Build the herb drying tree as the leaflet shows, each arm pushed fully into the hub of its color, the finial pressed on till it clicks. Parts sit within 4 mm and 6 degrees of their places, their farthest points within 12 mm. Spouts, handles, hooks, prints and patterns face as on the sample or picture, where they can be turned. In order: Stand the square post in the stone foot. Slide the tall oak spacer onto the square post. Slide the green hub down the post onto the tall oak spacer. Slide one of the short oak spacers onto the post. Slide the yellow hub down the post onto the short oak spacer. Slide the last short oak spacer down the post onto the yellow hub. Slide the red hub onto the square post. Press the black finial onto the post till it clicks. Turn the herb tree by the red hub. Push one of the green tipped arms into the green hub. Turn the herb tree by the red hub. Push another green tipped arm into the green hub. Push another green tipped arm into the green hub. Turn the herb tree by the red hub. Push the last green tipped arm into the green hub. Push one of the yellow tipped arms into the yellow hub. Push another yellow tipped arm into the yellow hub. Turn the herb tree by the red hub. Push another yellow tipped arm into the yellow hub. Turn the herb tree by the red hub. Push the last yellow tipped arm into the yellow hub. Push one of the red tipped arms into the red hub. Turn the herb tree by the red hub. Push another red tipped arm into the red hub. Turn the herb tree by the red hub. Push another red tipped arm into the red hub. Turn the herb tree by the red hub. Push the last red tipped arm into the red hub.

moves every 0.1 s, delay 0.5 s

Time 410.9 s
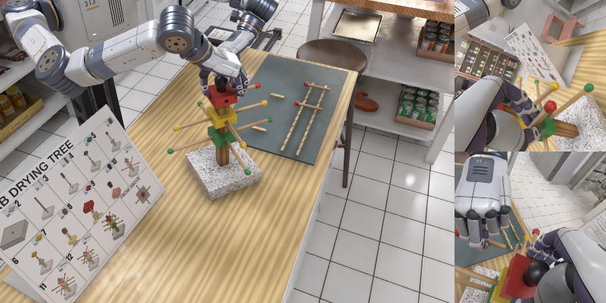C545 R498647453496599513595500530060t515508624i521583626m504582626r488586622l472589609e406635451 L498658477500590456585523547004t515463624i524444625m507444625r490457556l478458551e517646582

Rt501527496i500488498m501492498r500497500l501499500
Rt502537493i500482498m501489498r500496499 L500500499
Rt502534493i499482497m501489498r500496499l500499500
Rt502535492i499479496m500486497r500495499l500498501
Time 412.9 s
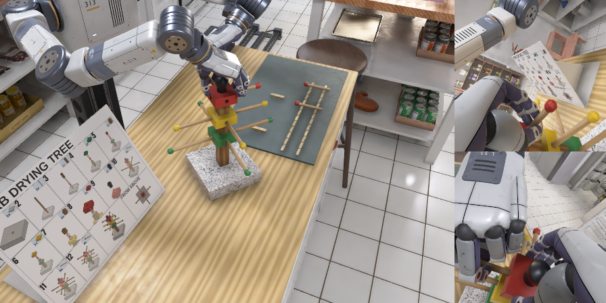C545 R498648452496599513596500529054t514511624i521579625m503582625r487584622l473588610e406635451 L491651467495589454588526540003t516462624i524444625m507444625r490457556l478458551e513643571

L505501492
L505500493
Rt506535492m502487497 L504501493
L505501493
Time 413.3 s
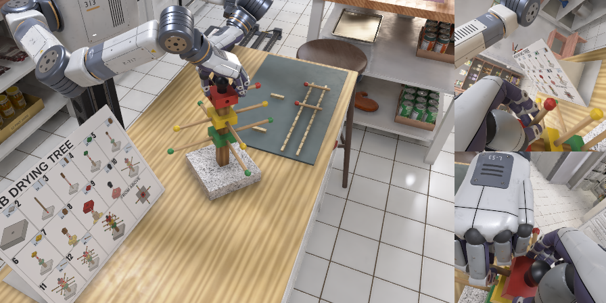C545 R498647452496599513596500529054t513511624i521579625m503582625r487585622l473588610e406635451 L492650465495589454588526540003t516461623i524443625m505444625r490457556l478458551e513643569

L505501492t499480491i498512495
R500500500500500500500t509535492 L500500500500500500500
L500501502t496481492i497513495
hold
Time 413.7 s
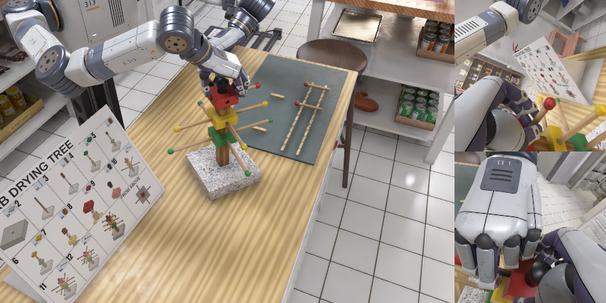C545 R498647452496599513596500529054t512512624i520579625m503582625r487585622l473588610e406635451 L493650463494589454588526540003t517461623i524443626m505444625r490457556l478458551e511642566

L501501499
R500500501
hold
hold
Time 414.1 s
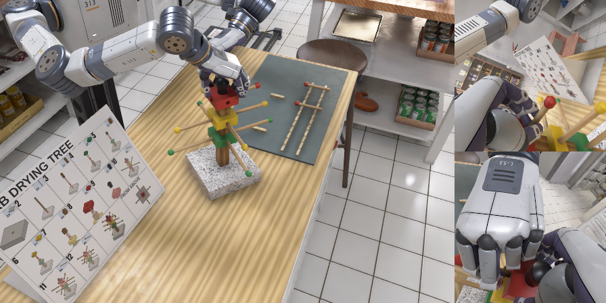C545 R498647451496599512596500529054t515511624i521579625m504582625r487584622l473588610e406635451 L493650463494589454588526540002t517461623i524444625m505444625r490457556l478458551e511643566

L502501499500499499500
L502502499499499499500t497480491i498511495
L502502499499500499500
L503503500498502499500
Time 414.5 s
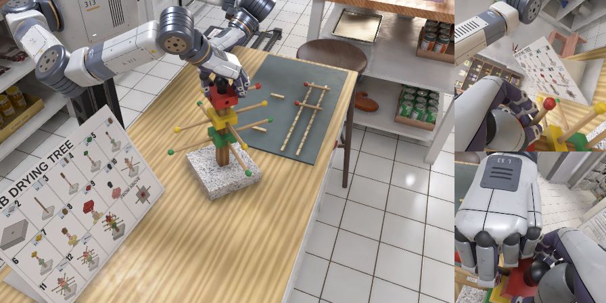C545 R498648451496599512596500529054t515511624i521579625m504582625r487584622l473588610e406635451 L493650463494589454588526540002t517461623i524444625m505444625r490457556l478458551e511643566

L503503500497502499500t497485494i498508497m500508496
L503503500497502499500t499495498i499503499m500503499
L503503499498502499500t500501500i500499500m500499500
L503502499t500503500i500497500m500497500
L502501499499500499500t500505500i500495500m500495500
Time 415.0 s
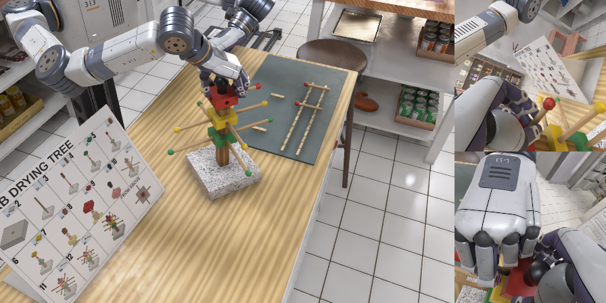C545 R498648451496599512596500529054t515511624i521579625m504582625r487584622l473588610e406635451 L493650463495588453588526540002t516461623i524444625m505444625r490457556l478458551e511643567

L501498501t499507501i500493500m500495500r500500503l500501501
L500494504i500495500m501496500r500501504l501502505
Rt501535492m501488498r500496500 L500489509m501498500r500502507l500501504
L500486512t499501500r500501504l500501503
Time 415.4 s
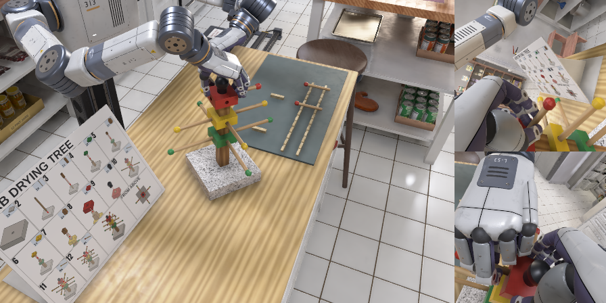C545 R498648451496599512596500529054t517511624i521579625m504582625r487584622l473588610e406635451 L494651463495587450590526536005t517463623i524442625m505442625r490457556l478458551e512644567

R500500501500502500500 L505487516501499500500r500499504l500500502
R500500502500504500500 L511493519502497500500i499501500r500501504l501501504
R500500502500509500500t500536492 L520504523502494500500t500495499i499502499m500502499r500501503
R500499502500515500500 L527515525503492499500t500498500i500503500m500502500r500501502e509506529
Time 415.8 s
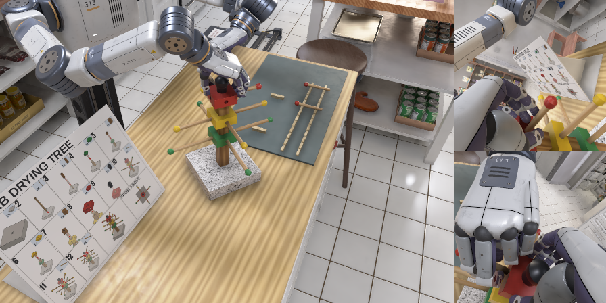C545 R498648451496599513596500529054t518511624i521579625m504581625r487583622l473588610e406635451 L494650464495586450590525536018t516469624i524436625m505436625r490458559l479460554e512643568

R500499502500522500500 L534524526504490499500t500494498i500503499m500503499e509506532
R500500501500528500500i498481497r501495499 L537529527504489498500t501488496i499506499m500506498r500500497l500500498e508507533
R500500499500532500500t510536492r500495499 L539532527504488499500t500499500i499500500m500501500r500501500l500500501e506510535
R500500497500533500500t515536492i498483497r499494499 L539532527504489498500t500496500i500502500m500502500r500500499l500500499
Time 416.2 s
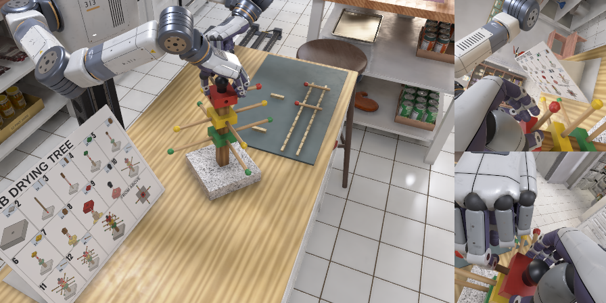C545 R498648452497599513597499526054t517511624i521579625m504581625r487583622l473588610e405636450 L497645471497587451589525538018t515469624i524436625m506436625r490459565l479461558e515643575

R500500498500533500500t516536492 L540533527505488498500t499509503i501496501m500497502r500500502l500500501
R500500499500533500500 L539533527505488498500t499506502i501498501
R501500499500534500500 L540532527504488499500
R501500499500534500500 L540531527504489499500
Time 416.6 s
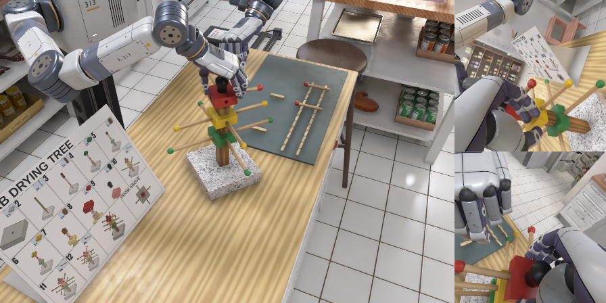C545 R498647453501599513600500497054t506511624i521577625m505583626r489588622l473588610e400637447 L511655481505589455583521551004t516460621i523441624m506441624r490460564l479461558e518646588

R500500499500533500500 L540532527504489498500t500501500e499505523
R500500499500532500500t511536491i498481496m499487497r500494500 L539532526505488498500
R500500498500532500500 L539532526505488498500
R500500498500531501500e516488512 L538531526504488498500
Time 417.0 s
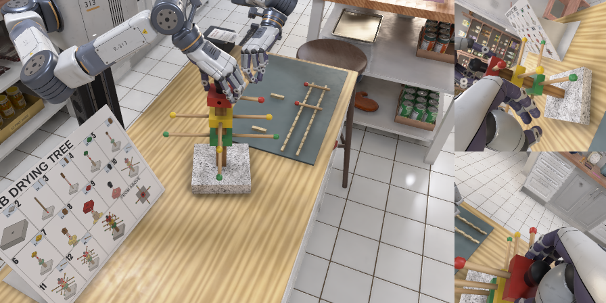C545 R498647452506599512590500456055t512511624i521578625m505582626r488586621l473588610e399635447 L526668492514592462574516565013t515467624i524438625m506439625r490460566l479461559e519650599

R500500499500527501500 L540532527504488498500
R500500499500520500500 L540531526504488498500
R500500500500511500500 L539532526504489498500
Rt506527495i499485498m500491498r500497500 L536531524504489498500
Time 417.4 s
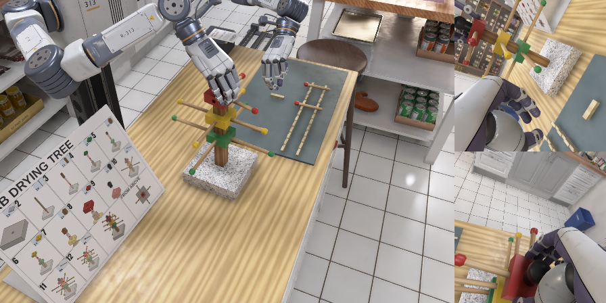C545 R499647451511599508563499422055t514511624i521579625m504582626r488585621l473588610e404632449 L543681503521593470563510577014t515468624i524438625m506438625r490460566l479461559e518652607

R499500499501499501500t502509500i500495500m500497500r500499500 L530530520504491499500
R500500500501498500500t500499500i500501500m500501500r500501500 L523525515503493499500e500503499
R500500500500498500500t500497500i500503500m500503500r500503500l500503499 L513519508
R500500500t500496500i500505500m500506500r500506500l500505498 L507511504501498499500
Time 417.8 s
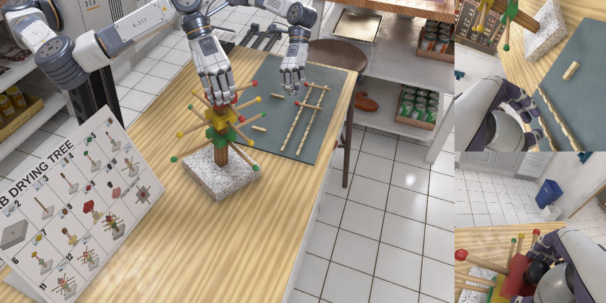C545 R499647451513599504536499407055t516511624i520579625m503582626r488584622l473588610e408630452 L559693514527594480550505587014t515468624i524438625m506438625r490460566l479461559e517655611

Rt499489499i500512499m500513499r500511500l500510496 L502506501
Rt499492500i500509500m501508500r500506500l500507497
Rt499497500m501503500r500501500l499504499
Rl499498501
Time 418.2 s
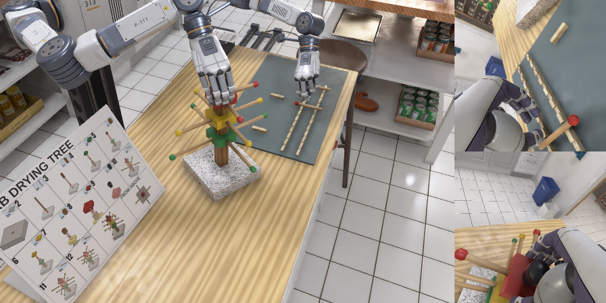C545 R499648450512599505537500407058t516509624i521581626m503583626r487585622l473588610e408630452 L570705521530594487540500592014t515468624i524438625m506438625r490460566l479461559e517657611

Ri500499500m500498500
hold
Rt500501500
L500499500
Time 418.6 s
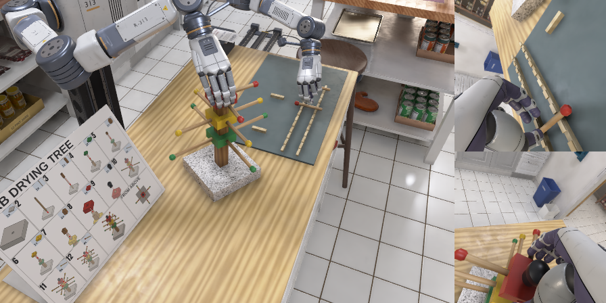C545 R499647450512599504538500407077t515500624i521592625m504592626r487593622l473594607e408630452 L571707522531594488539499592014t515468624i524438625m506438625r490460566l479461559e517658611

hold
hold
Rl500501500
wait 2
R500498500500500502500 L500502500
R500496500499500503500 L500505501499500500500
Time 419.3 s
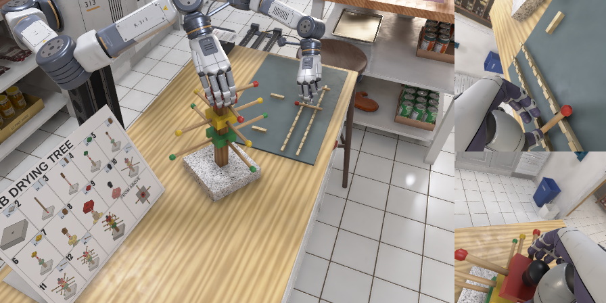C545 R499647450512599504538500407074t515502624i521591625m504591626r487592622l472592608e408630452 L571707522531594488539499592014t515468624i524438625m506438625r490460566l479461559e517658611

R501493501498498505500 L500509501
R501491501497496507500 L500513501499500501500
R502491501497490507500 L500515500
R501493500497485506500 L500515500
R500496500498482503500 L500510500
R499498499499481501500 L500507500t500495500i500505500m500505500
